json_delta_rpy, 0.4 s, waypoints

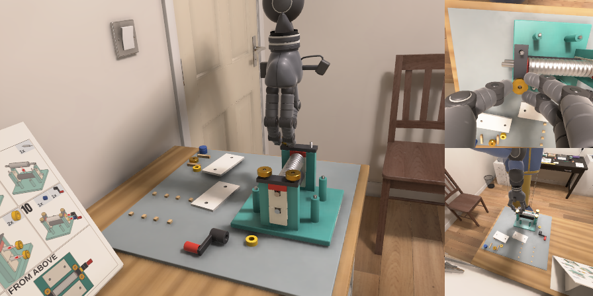R 690 -115 149, -1 0 -100, 39 92 0, 15, tips 0 -21 177, 15 17 178, -15 16 177. Camera 778 612 429, 7 -92 -38, -100 -4 -8

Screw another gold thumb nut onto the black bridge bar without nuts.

{"arm": {"position": {"x": -1.7, "y": 1.8, "z": 0.1}, "rotation": {"roll": -0.2, "pitch": 0.0, "yaw": -42.7}, "grip": 0.00, "thumb": {"thumb_x": 0.0, "thumb_y": 11.9, "thumb_z": -4.3}, "index": {"index_x": 0.0, "index_y": -9.9, "index_z": -2.7}, "middle": {"middle_x": 0.0, "middle_y": -6.2, "middle_z": -2.2}}}
